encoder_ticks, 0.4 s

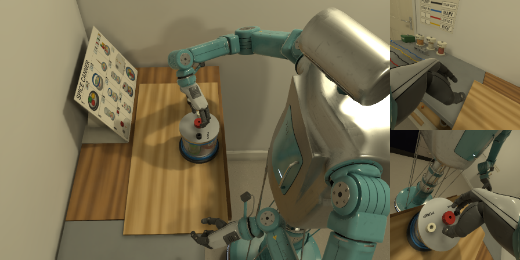R joints 45 51 -44 99 100 -93 -80, 372 -243 186, 1 1 -100, -47 88 0, 54, tips 15 13 124, 24 81 125, 6 82 126. L joints 21 51 -76 133 -33 -80 156, 377 162 150, 62 -53 -57, -65 -76 0, 20, tips 15 -23 124, 15 -71 125, 7 -43 74. Torso joints 438. Base. Camera 385 593 1180, 0 -62 -79, -100 1 -1
2561,2633,1543,3176,3190,991,1132,54,15,13,124,24,81,125,6,82,126,2288,2630,1186,3566,1668,1137,3819,20,15,-23,124,15,-71,125,7,-43,74,438,0,0,2048

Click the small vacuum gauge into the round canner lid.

2529,2724,1607,3148,3229,1037,1172,57,15,10,124,24,84,125,6,83,126,2288,2630,1186,3566,1668,1137,3819,20,15,-23,124,15,-71,125,7,-43,74,438,0,0,2048
